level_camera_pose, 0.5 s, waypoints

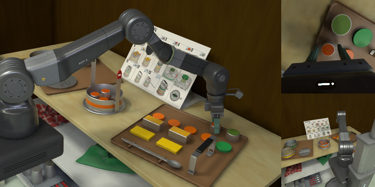R 378 762 1261, 17 99 -1, -8 0 -100, 59. Base. Camera 1552, 5 46 89, 100 -10 0
R595690565517599499492500400059 B500500500

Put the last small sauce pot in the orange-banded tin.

R595689565516599499492500400028 B500499500
